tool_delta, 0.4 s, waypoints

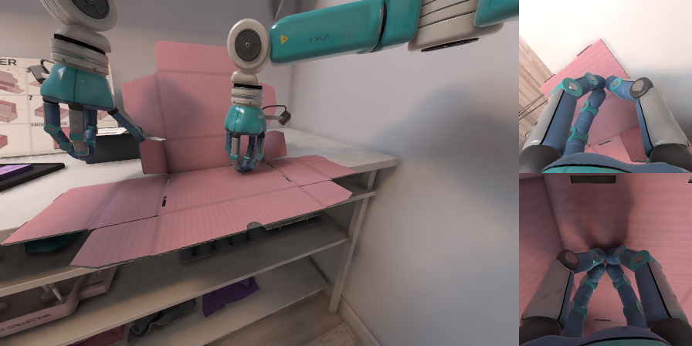R -36 136 360, -10 99 4, -40 0 -92, 6, tips 0 -10 123, 9 0 123, 0 10 123, -10 0 123. L -295 83 285, -22 97 -13, -50 0 87, 4, tips 0 9 123, 9 0 123, 0 -9 123, -93 0 111. Base. Head -21 23. Camera 952, 0 39 92, 100 0 0

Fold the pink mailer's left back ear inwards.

R503500512499501500508t500496503i514500506m500503502r500500501 L448460488513502455499t500500499i500500499m500500500r495500496 B500500500
